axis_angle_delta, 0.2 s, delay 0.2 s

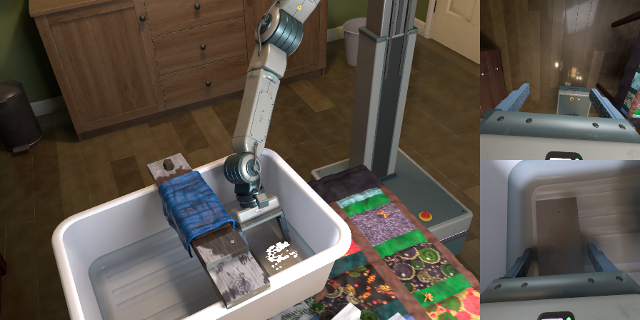R 446 -704 722, 50 5 -87, 11 -99 0, 94. L 724 239 1077, 0 0 -100, 0 -100 0, 110. Camera 1142 -966 1595, -75 23 -62, 36 93 -8

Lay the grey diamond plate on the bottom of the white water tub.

right position: 0.0 -0.1 5.0; rotation: -0.91 0.39 -0.14 0.2
left position: 0.0 0.0 0.0; rotation: -0.68 -0.73 -0.06 0.1
